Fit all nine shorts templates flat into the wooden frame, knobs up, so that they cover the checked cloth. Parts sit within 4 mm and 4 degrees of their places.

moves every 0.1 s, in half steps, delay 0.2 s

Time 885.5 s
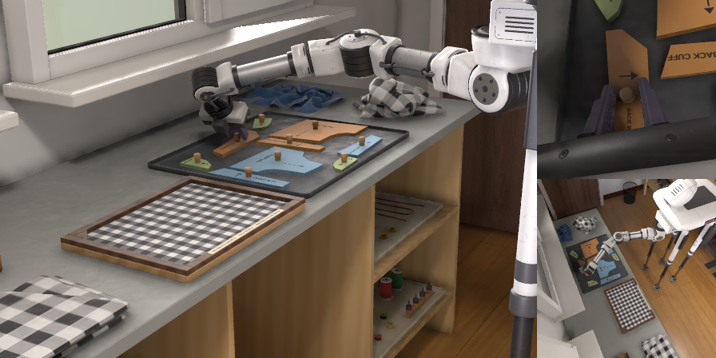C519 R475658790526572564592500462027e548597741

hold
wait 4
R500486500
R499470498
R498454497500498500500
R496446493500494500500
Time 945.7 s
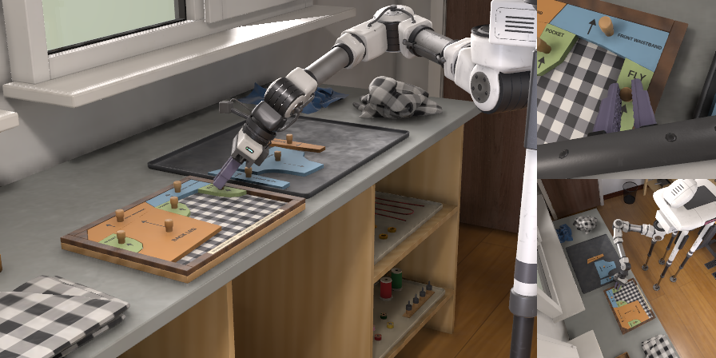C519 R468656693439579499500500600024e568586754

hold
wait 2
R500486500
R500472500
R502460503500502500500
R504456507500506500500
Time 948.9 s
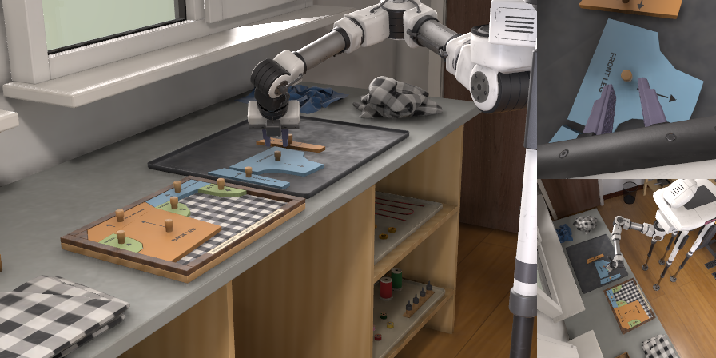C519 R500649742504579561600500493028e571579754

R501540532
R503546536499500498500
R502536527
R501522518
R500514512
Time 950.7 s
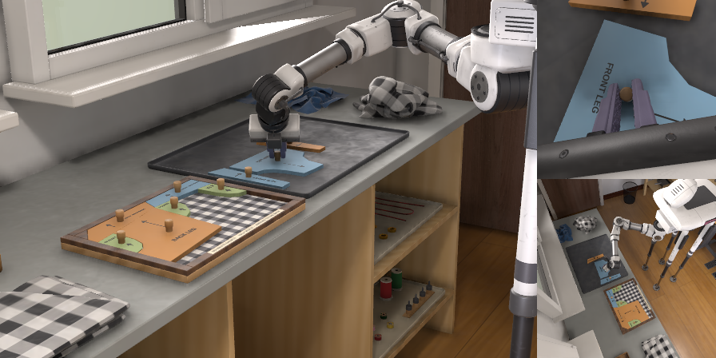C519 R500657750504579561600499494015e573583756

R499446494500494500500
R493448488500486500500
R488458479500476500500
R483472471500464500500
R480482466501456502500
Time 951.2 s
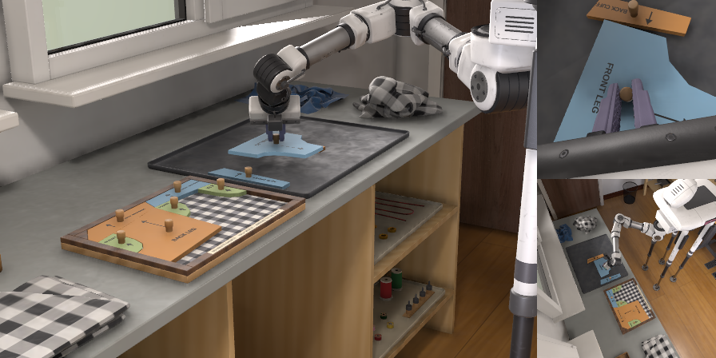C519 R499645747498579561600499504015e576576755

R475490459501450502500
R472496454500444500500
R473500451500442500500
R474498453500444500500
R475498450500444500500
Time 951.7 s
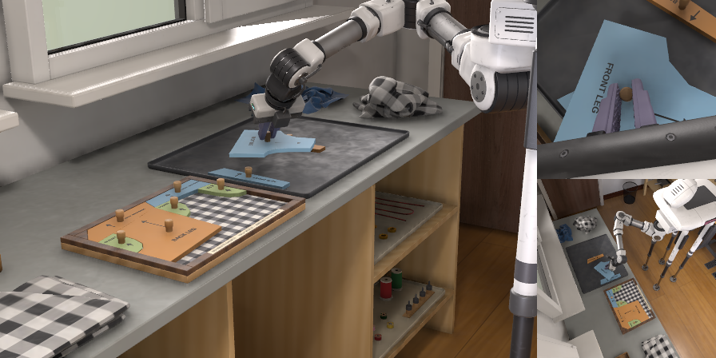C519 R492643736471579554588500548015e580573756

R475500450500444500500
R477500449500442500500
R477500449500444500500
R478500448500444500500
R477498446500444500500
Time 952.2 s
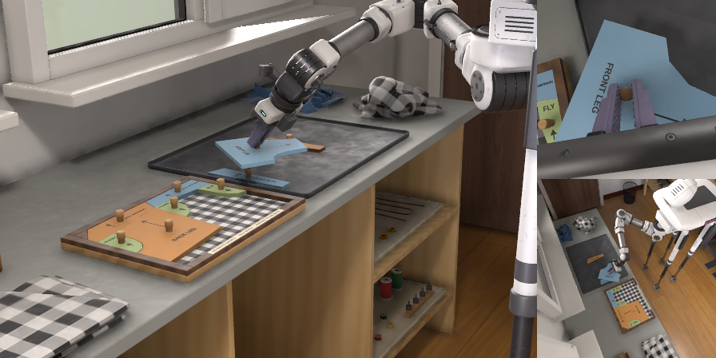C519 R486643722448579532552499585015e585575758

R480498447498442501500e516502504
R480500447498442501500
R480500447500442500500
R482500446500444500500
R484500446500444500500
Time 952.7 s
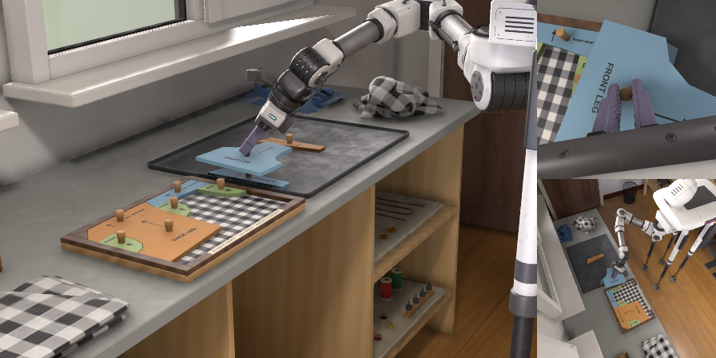C519 R481643708439579502503500600015e588576759

R484500446500442500500
R484500446500442500500
R486500445500442500500
R489498446500442500500
R489500446500442500500
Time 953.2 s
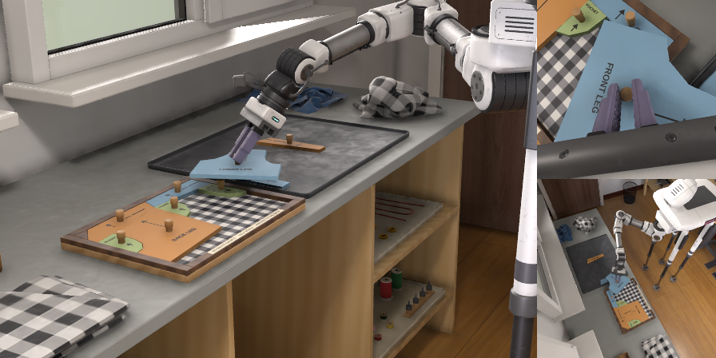C519 R477643694446579471453500588015e584581759

R488500449500442500500
R490500448500442500500
R491502450500442500500
R491504450500444500500
R491506454498446501500
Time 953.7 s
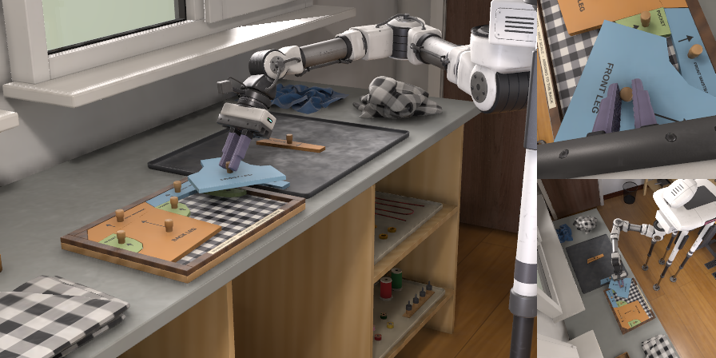C519 R474643680468579448415501553015e571595757

R493508457499450503500
R494510466501458502500
R495508473500468500500
R496504481500478500500
R497504488500486500500
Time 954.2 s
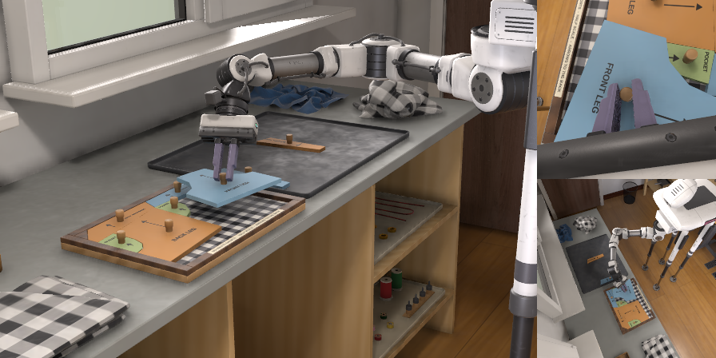C519 R472645670491579439401500514015e557603749

R499500494500492500500
hold
hold
R500500500
hold
hold
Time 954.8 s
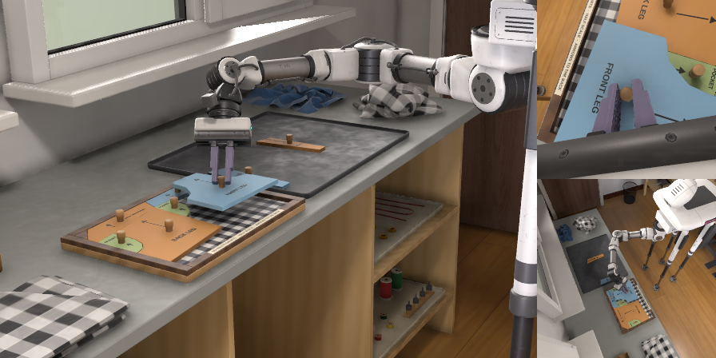C519 R472646669496579438400500507015e555604747

R500512500
R500522500
R500528500
R500526500
R500522500
R500516500
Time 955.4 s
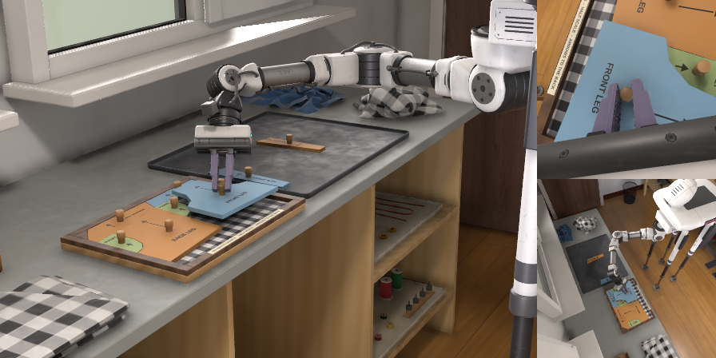C519 R472651668496578438400500507015e555606747

R498512501
R498510501
R498510501
R500508500
hold
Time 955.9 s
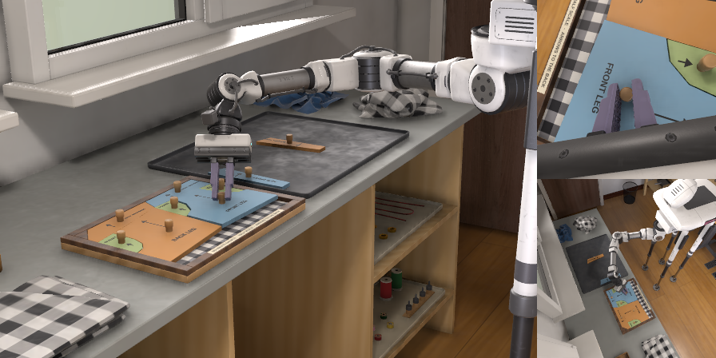C519 R471655669496579438400500507015e555608746

R501502502
hold
hold
R500502500500502500513
hold
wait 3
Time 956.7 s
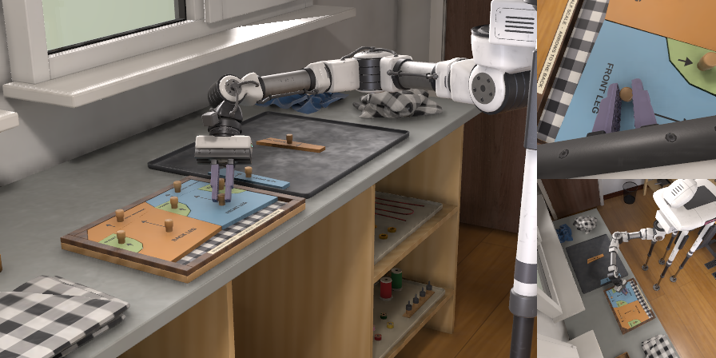C519 R471655669495578438400500508018e555609747

hold
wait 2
R500488500
R501474502
R501460506
R504454514500502500500
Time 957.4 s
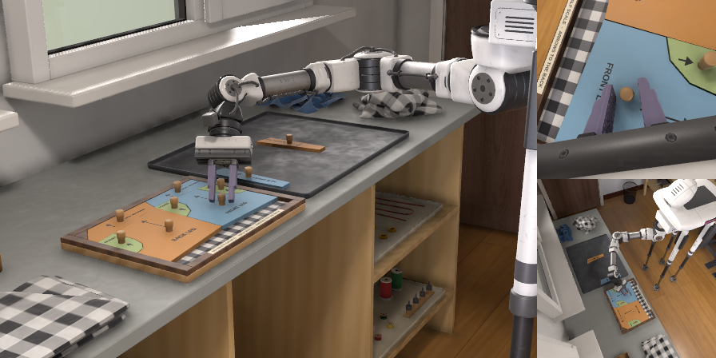C519 R471654669495578438400500508028e555607747

R511456531500506500500
R520464553500510500500
R528474579500516500500
R534484596500520500500
R539492609497522499500
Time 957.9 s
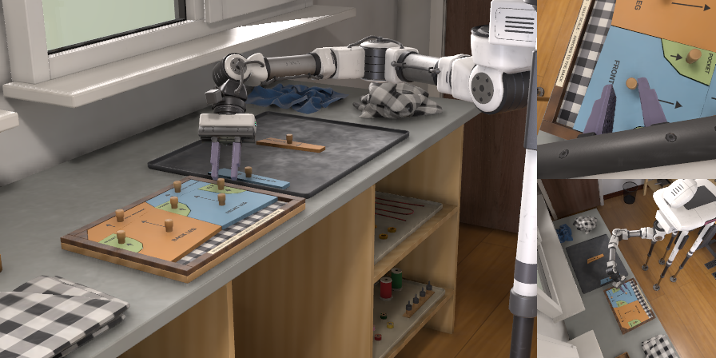C519 R474643677491579439401500514028e563603753

R543498619497524499500
R545500622500524500500
R545500622500524500500e594496528
R545500622500524500500
R545502622500526500500
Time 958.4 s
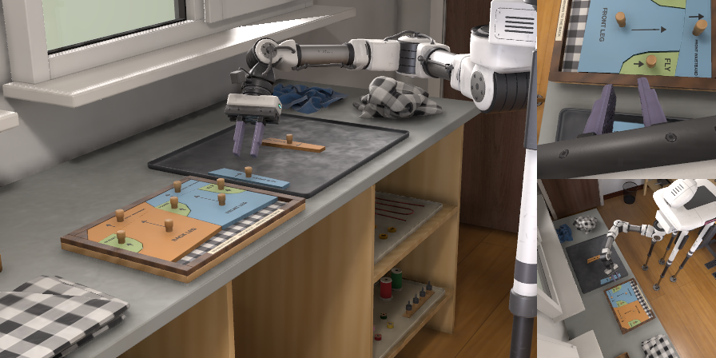C519 R485642707478578441406500534028e588603763

R545500622498524501500
R545500622497524499500
R545502622499524498500
R545502622500526500500
R545506622500524500500
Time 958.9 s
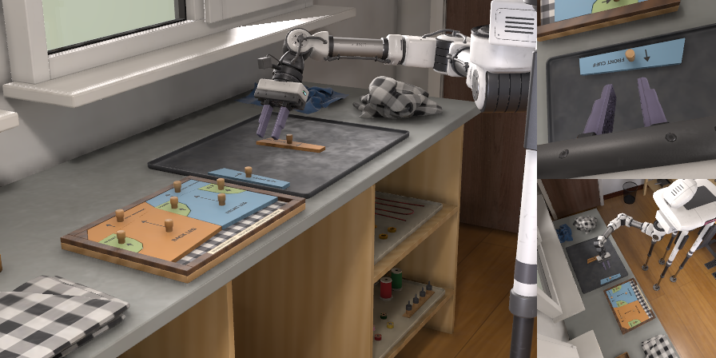C519 R496642739465577446416500555028e608604765

R545510622500524500500
R542518614500524500500
R539522605500522500500
R533522590500518500500
R527520572500514500500
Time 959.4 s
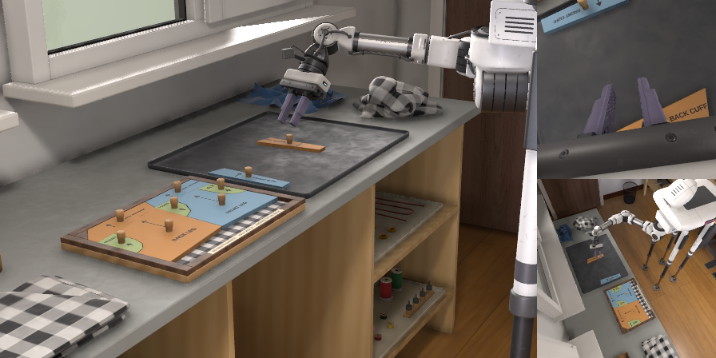C519 R508645771454577455430500572028e619607765

R518516550500510500500
R512512532500508500500
R505506516
hold
hold
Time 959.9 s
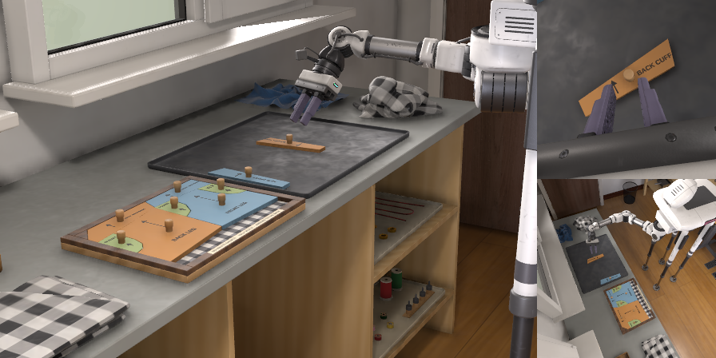C519 R513649786449576460438501579028e621609764

hold
R483518487
R469536474
R465542472
R473532479e488506500
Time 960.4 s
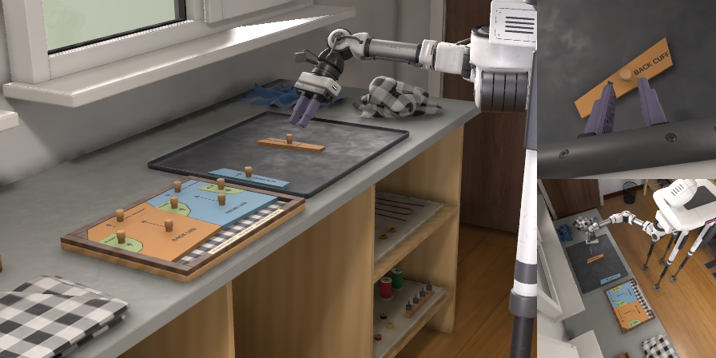C519 R510652783450576460438500579028e619611764

R485522486e493502500
R491512493
R496506498
hold
hold
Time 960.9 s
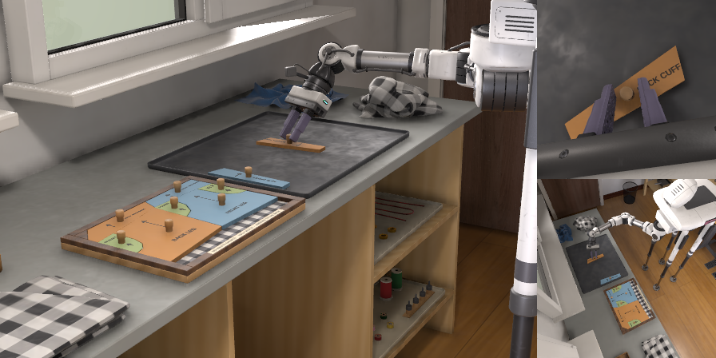C519 R506658780449576460438500579028e617612764

R500498500503500501472
hold
R500500500500500500500
hold
hold
hold
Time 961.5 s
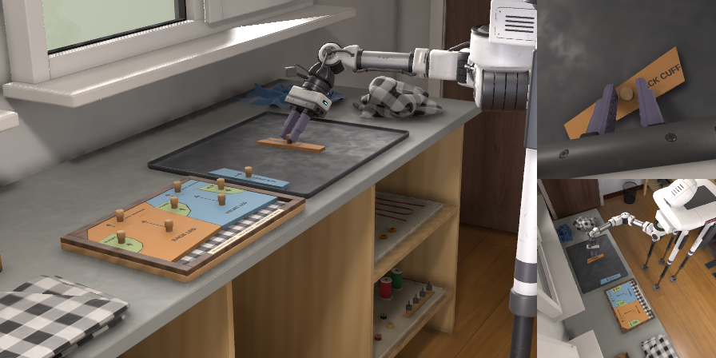C519 R506657780449577461438500579015e617612764

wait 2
R500486500
R499470498
R497454495500502500500
R496448489500504500500
R491450468500508500500
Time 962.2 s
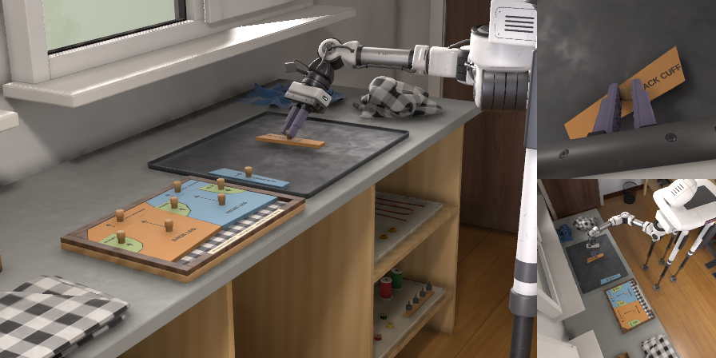C519 R505652779449577461439500579014e618609765

R484460446500514500500
R477470423500522500500
R473480404500528500500
R468490387500532500500
R464496382500536500500
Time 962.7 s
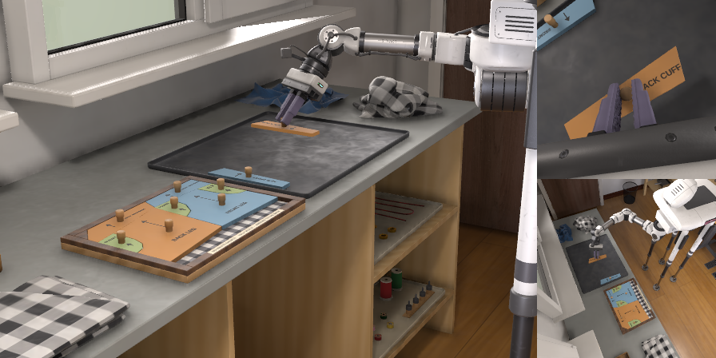C519 R501643763444577469452500588014e623601764

R464498377500536500500
R464498377498536501500
R467500378498536501500e439434495
R468500379498536501500e421466496
R466498381498536501500e402488496
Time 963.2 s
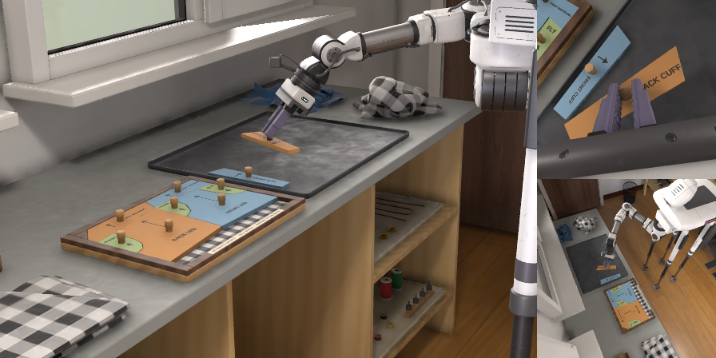C519 R492643731437577488481500598014e615582763

R465496379498536501500
R466498376500538500500
R466500376500538500500
R468500375498538501500
R469498377498536501500
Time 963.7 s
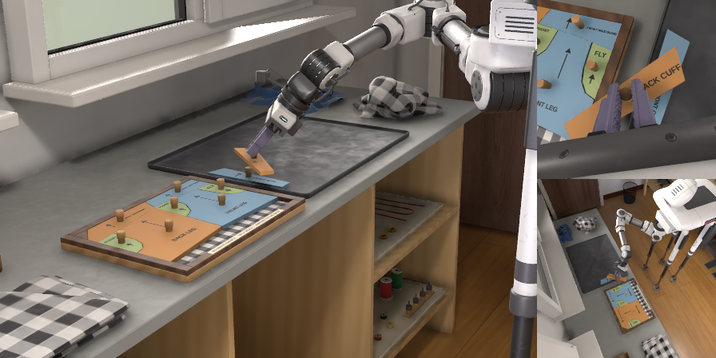C519 R484643699437577509513500599014e582581759

R470500376500536500500e342498403
R471500373500536500500e351494382
R473500372500536500500e365502371
R473500372500536500500
R474502374500536500500
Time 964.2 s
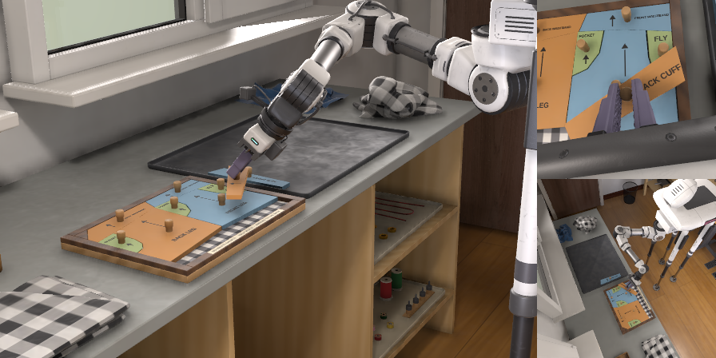C519 R476642667443577529545500589014e543581733

R474506374500534500500
R475508380498532501500e439504350
R477508388498530501500e460484354
R480506405500526500500e475486373
R483506421500520500500e486494394
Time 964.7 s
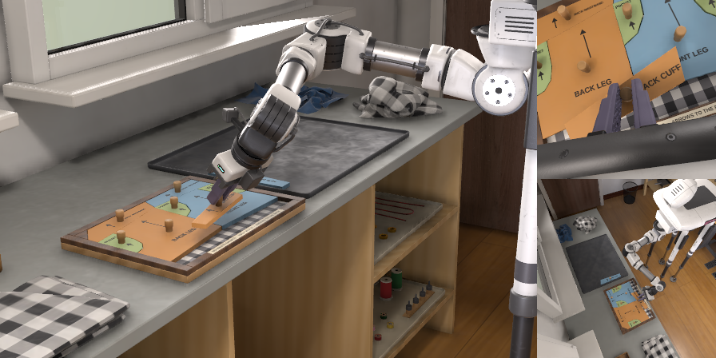C519 R469644636455577545570500571014e523583694

R489508446498514501500e494496427
R493504465498508501500e499492452
R497500483500504500500
hold
hold
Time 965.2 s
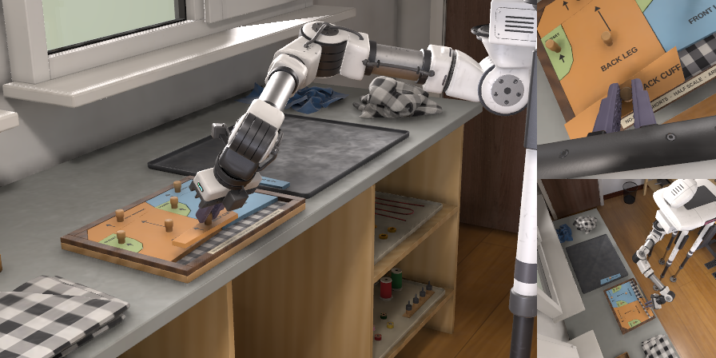C519 R467645622460577550579500562014e521581676

R499508503
R497516507
R497522507498498501500
R497520507
R498520504
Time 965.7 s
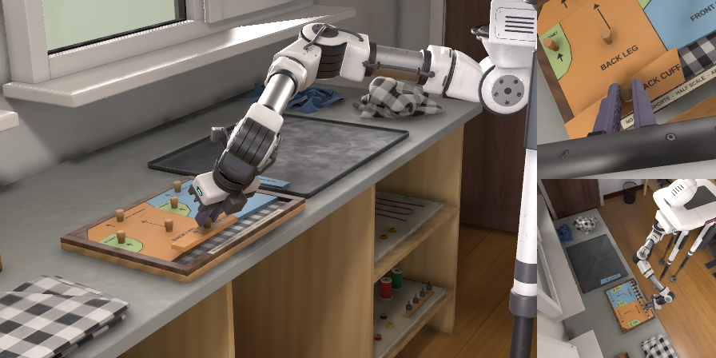C519 R466648623460577550578500562014e521582676

R498522501
R500520500
R500516500
R499512498
R498512497
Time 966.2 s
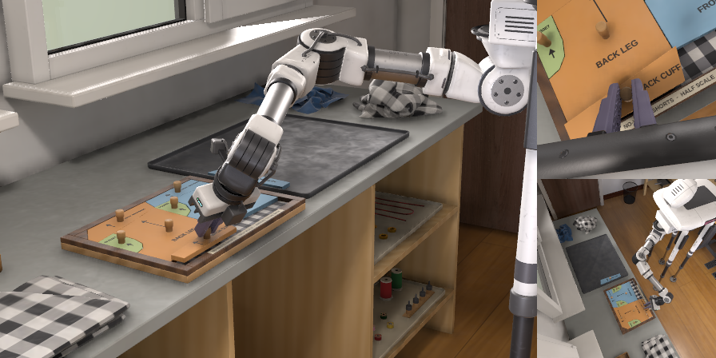C519 R466653624460577549578501562014e520585677

R498510497
R499508498
hold
hold
hold
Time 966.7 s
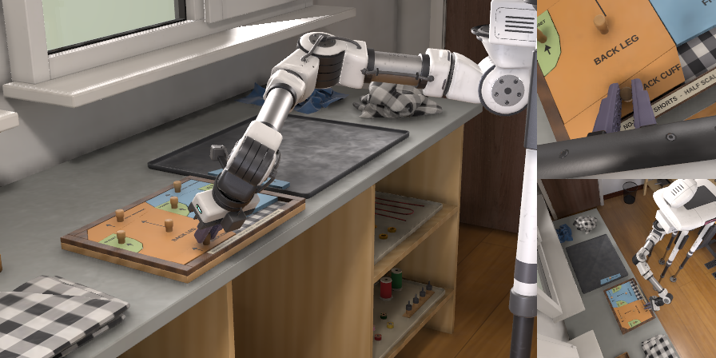C519 R466655623460577550578501562014e520586676

R499502498500500500514
hold
hold
hold
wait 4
R500486500
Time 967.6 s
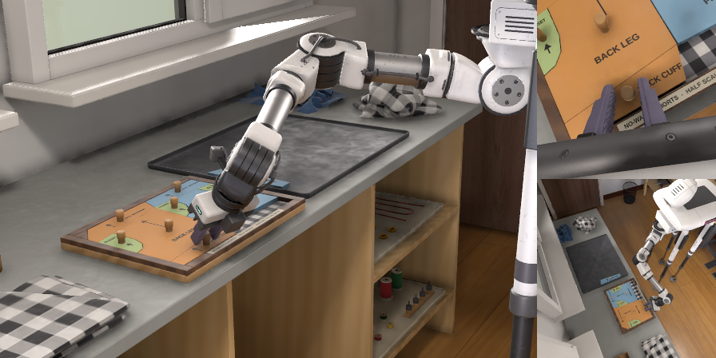C519 R465655623460577550578501562028e520587675

R501472502
R501460506
R504456514
R508458533
R513466553
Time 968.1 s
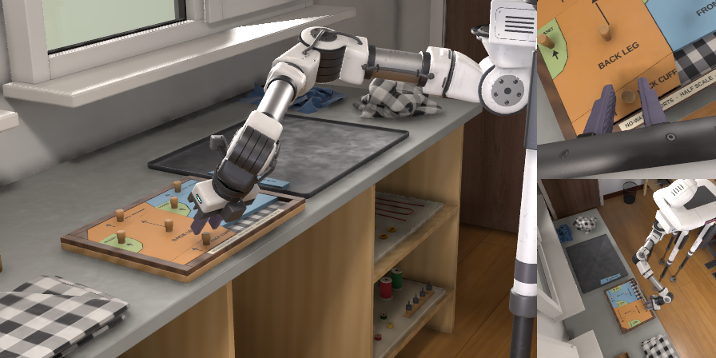C519 R466648624460577550578501562028e521582678

R517476579
R521484597
R524492611499500498500
R527498619
R528500625
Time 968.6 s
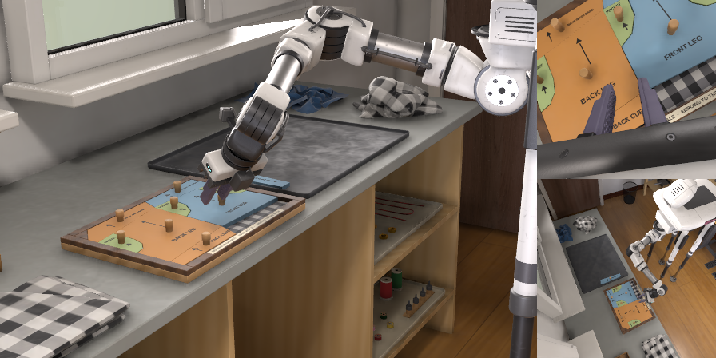C519 R471642645460577549578501563028e526575698

R528500625499500498500
R527500624
R529500623
R530504624e575512602
R529508623499500498500e579522597
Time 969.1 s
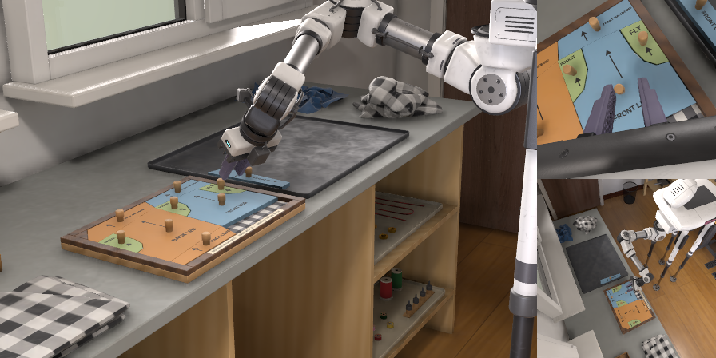C519 R478642678460578548578501563028e541570726

R526516617e580516583
R524516607
R522518592
R518516573
R512512551
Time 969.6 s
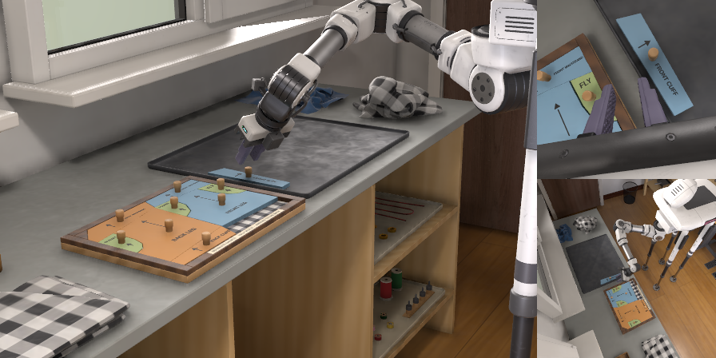C519 R485646707461579548578500563028e561573747

R507508531
R504504514
hold
R500500500
hold
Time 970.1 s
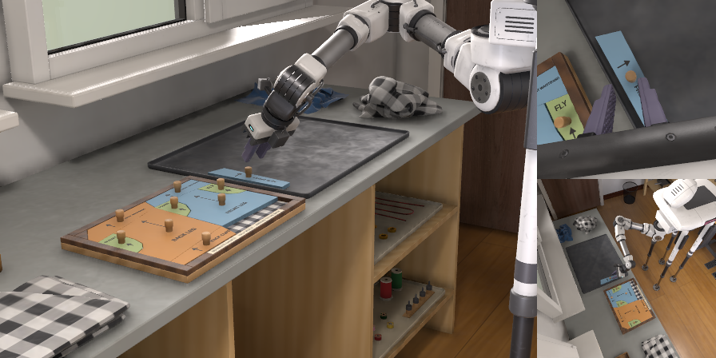C519 R486648715461579548578500563028e567574751

R499504503499500498500
R492522514
R488542526
R484548528
R487540524
R490526515
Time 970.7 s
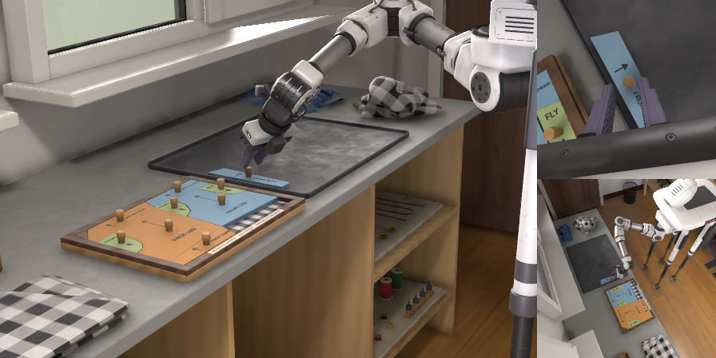C519 R484655719462579548578500563028e567578752

R493514509
hold
R498502501
R500500500500500500472
hold
hold
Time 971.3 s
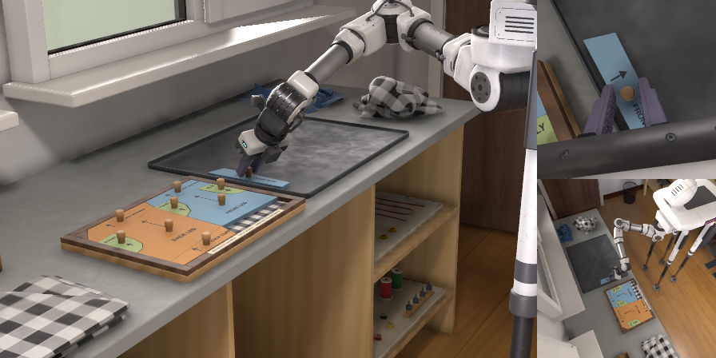C519 R483658721461579547578500563028e567581752

hold
hold
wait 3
R500486500
R500470500
R501454497500498500500
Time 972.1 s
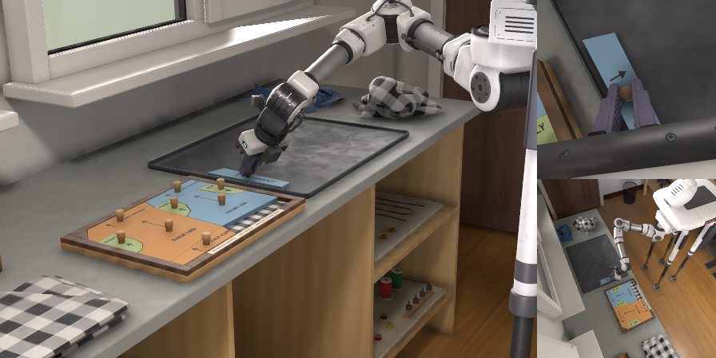C519 R483658721461579547578500563014e567580752

R499448491500494500500
R501450478500484500500
R501460462500474500500
R501472446500462500500
R500482433500452500500e518502510
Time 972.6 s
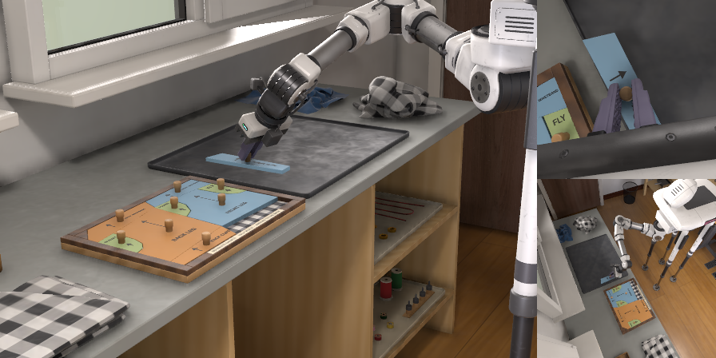C519 R483647718458579544572500569014e570574752

R502490425500444500500e516526516
R502498417500440500500
R502500413500438500500
R503500412500438500500
R506500413498440501500
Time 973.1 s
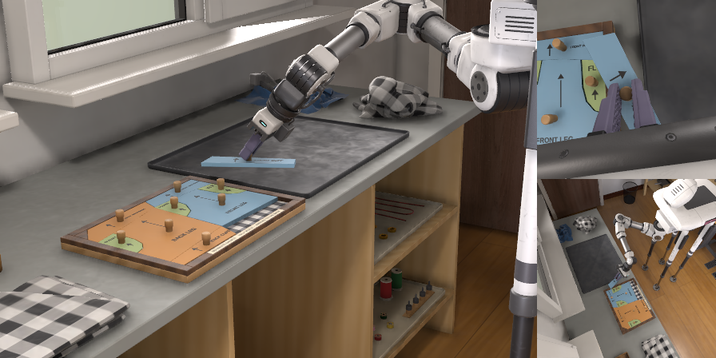C519 R483643699442579520533500594014e574577755

R506500413498440501500
R508502412500438500500
R508506412500438500500e487500494
R509508418498442501500
R509508425498448501500
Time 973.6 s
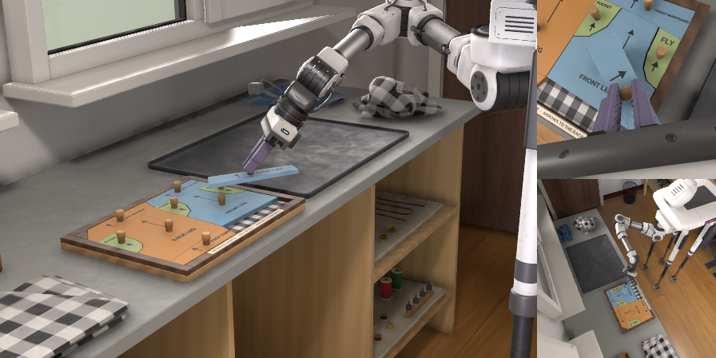C519 R485643675440579487478500598014e572578755

R509508437500456500500
R507508449500464500500
R506506464499474498500
R503504477499484498500
R501502490500492500500
